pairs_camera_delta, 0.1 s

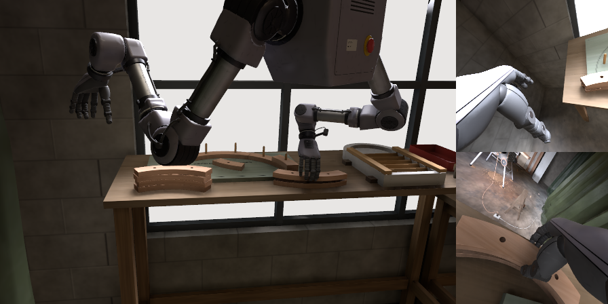R 322 89 1347, -2 96 29, 0 29 -96, 43, tips 15 17 124, 23 75 125, 5 75 125, -13 74 122, -33 70 109. L -380 -103 1031, -1 96 29, 73 21 -65, 96, tips 15 12 123, 26 -105 124, 5 -106 125, -16 -106 122, -40 -102 103. Base. Camera 493, 1 -96 -29

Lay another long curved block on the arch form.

R: position x=-1 y=-39 z=-10 rotation rx=+0.0 ry=+0.2 rz=+0.1 grip=-15 thumb thumb_x=+1 thumb_y=+12 thumb_z=-2 index index_x=+0 index_y=-8 index_z=-1 middle middle_x=+0 middle_y=-5 middle_z=-1 ring ring_x=+0 ring_y=-1 ring_z=-1 little little_x=+0 little_y=+0 little_z=+0 | L: position x=+0 y=+0 z=+0
